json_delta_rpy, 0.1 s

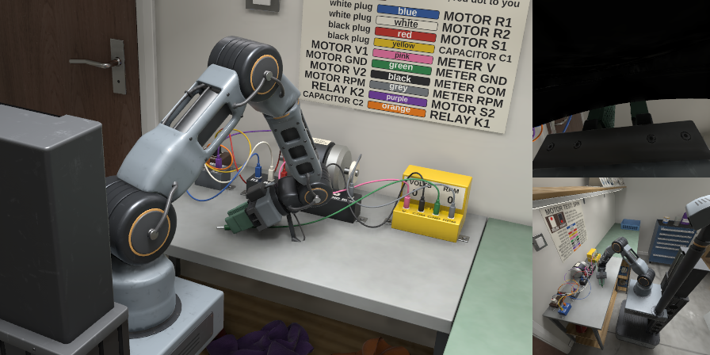R 432 12 822, -28 80 -53, -94 -33 0, 21. Base. Camera -679 -585 1492, 82 39 -41, 44 -90 3

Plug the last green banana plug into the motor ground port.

{"arm": {"rotation": {"roll": 0.2, "pitch": 0.1, "yaw": 0.0}, "grip": 0.00}}
